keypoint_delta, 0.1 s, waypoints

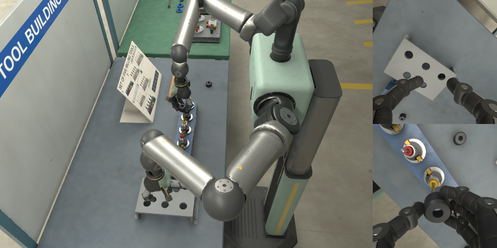R -70 1101 1066, 0 100 -1, -79 1 61, 33, tips 0 -23 144, 23 16 145, 0 28 147, -23 18 145. L -144 1031 556, -1 100 0, -90 -1 -44, 32, tips 0 26 145, 23 -103 129, 0 -24 146, -23 -102 129. Base. Camera 1346, -4 75 66, 100 5 0

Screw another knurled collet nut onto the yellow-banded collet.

R505526494489500509512499492t500509497i500502500m500484496r500498499 L500500499496501499504501503t500500500i500500500m500500500r500500500 B500500500
